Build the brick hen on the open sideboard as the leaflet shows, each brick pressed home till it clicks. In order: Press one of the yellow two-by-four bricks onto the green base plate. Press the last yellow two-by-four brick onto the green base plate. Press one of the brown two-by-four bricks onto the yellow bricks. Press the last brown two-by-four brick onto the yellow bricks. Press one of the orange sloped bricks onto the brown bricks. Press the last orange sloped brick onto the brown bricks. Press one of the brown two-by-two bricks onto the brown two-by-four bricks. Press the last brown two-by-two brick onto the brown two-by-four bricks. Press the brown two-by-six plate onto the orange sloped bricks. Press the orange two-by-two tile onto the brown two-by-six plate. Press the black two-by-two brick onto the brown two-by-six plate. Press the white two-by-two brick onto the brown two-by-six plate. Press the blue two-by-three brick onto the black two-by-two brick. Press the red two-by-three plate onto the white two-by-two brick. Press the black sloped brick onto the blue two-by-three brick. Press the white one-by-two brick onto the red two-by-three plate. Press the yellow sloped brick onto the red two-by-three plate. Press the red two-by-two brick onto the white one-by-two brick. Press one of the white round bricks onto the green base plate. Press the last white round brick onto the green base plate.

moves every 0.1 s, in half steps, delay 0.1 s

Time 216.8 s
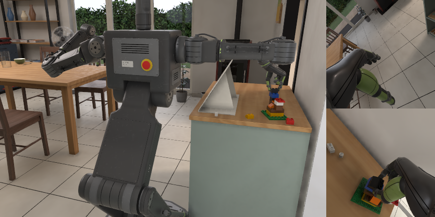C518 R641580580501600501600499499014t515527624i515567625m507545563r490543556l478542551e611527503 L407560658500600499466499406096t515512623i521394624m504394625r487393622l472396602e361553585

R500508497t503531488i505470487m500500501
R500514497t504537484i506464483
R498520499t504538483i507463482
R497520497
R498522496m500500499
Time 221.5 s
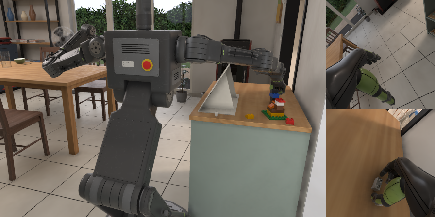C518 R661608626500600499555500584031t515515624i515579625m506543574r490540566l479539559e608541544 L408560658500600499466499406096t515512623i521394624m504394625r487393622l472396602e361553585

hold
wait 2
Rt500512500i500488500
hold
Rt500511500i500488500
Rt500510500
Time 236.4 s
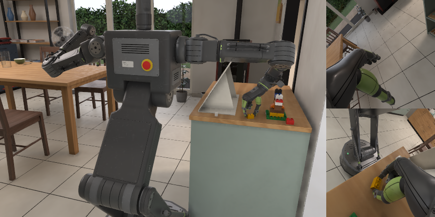C518 R607608561500600500401500486015t515525624i515567626m506543573r490540565l479539559e611529504 L408560658500600499466499406096t515512623i521394624m504394625r487393622l472396602e361553585

Rt502521494i503479493m500500497r500500497
Rm500500497r500500497l501501497
R497494500t502521494m500500497
R500476500500504500500m500500497r500500497l500500498
R503456500500510500500m500500497r500501497l500500498
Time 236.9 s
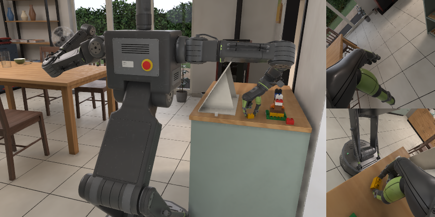C518 R607607561500600500401500486014t515526624i516566625m506543568r490540561l479540555e611529504 L408560658500600499466499406096t515512623i521394624m504394625r487393622l472396602e361553585

R503458500500522500500
R503470500500532500500m500500497r500501498l500501498
R504476498500536500500
R507476498500538500500t503521494m500501498r500501498l500501498
R506476500500538500500
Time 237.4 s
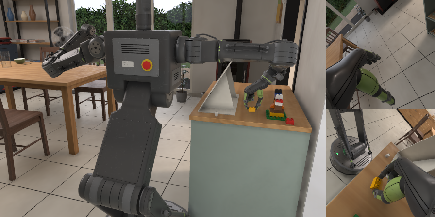C518 R608598560500600500401500512014t515526624i516566625m506543564r490541557l479541552e609528496 L408560658500600499466499406096t515512623i521394624m504394625r487393622l472396602e361553585

R506476500500538500500
R506476500500536500500m500501499r499501499l500501499e484504466
R506478500500536500500e483506467
R507478498500538500500e483508467
R508476499500538500500
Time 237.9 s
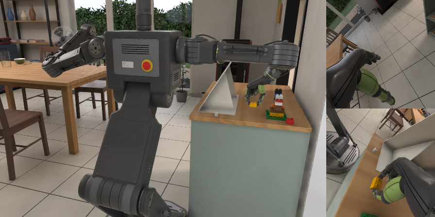C518 R610592560500600500411500546015t516526624i516566625m506545563r490543556l478542551e606528487 L408560658500600499466499406096t515512623i521394624m504394625r487393622l472396602e361553585

R508478499500536500500
R507478498500536500500
R507478498500536500500
R507476501500536500500
R507476501500538500500
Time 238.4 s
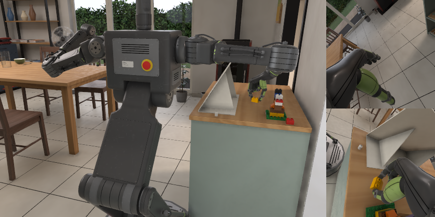C518 R612586560500600500432500574015t516526624i516566625m506545563r490543556l478542551e601529478 L408560658500600499466499406096t515512623i521394624m504394625r487393622l472396602e361553585

R507476501500538500500
R508478499500536500500
R508478499500536500500
R510478501500538500500e482504477
R510478501498538499500
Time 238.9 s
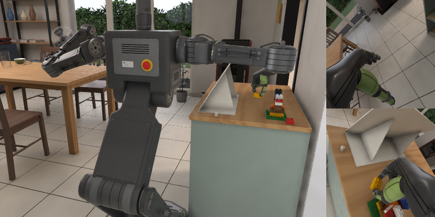C518 R614580560500600500462500593015t516526624i516566625m506545563r490543556l478542551e597529471 L407560658500600499466499406096t515512623i521394624m504394625r487393622l472396602e361553585

R511478499498538499500
R511480499500536500500
R514482499500536500500
R516482500500538500500
R518484500500538500500
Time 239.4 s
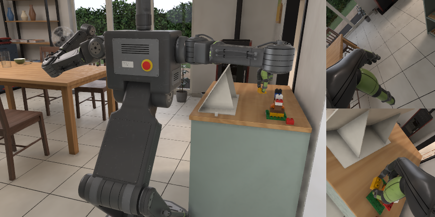C518 R618575560500600500497500600015t516526624i516566625m506545563r490543556l478542551e593528467 L407560658500600499466499406096t515512623i521394624m504394625r487393622l472396602e361553585

R518486500500538500500
R521490500500538500500e497496495
R521494500500536500500e498498499
R523494498498536499500e500498500
R523496498498538499500
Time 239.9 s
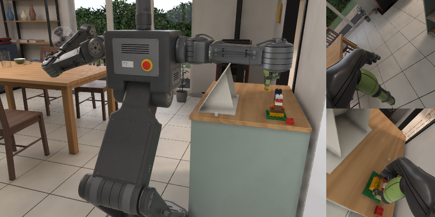C518 R623572559500600500532500595015t516526624i516566625m506545563r490543556l478542551e591526465 L407560657500600499466499406096t515512623i521394624m504394625r487393622l472396602e361553585

R521500500500538500500
R523500501500536500500
R524500499500536500500
R524500499500538500500
R523500498498538499500
